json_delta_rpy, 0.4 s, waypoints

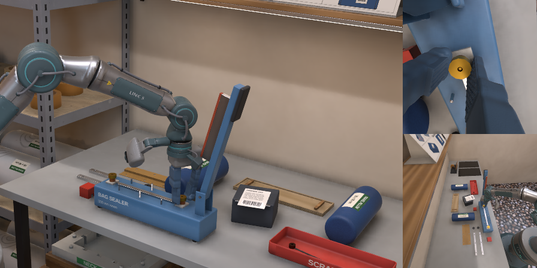R 371 -522 93, 0 0 -100, -68 73 0, 22. Base. Camera -1102 -1032 854, 90 28 -34, 31 -95 4

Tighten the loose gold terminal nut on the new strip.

{"arm": {"position": {"x": 1.1, "y": 1.3, "z": -0.4}, "rotation": {"roll": 0.2, "pitch": 0.2, "yaw": -11.5}, "grip": 0.00}}
